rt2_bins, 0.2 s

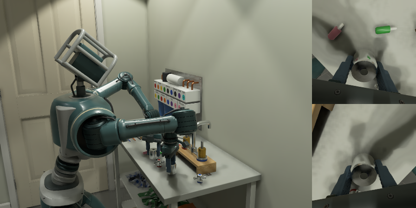R 404 -70 833, 0 -1 -100, -71 -71 1, 48. L 386 116 833, 0 0 -100, 70 -71 0, 48. Base. Camera -88 -1172 1444, 35 91 -24, 93 -37 -3

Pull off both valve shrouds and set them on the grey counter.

0 128 128 122 128 128 128 165 128 128 121 128 128 128 165 128 128 128
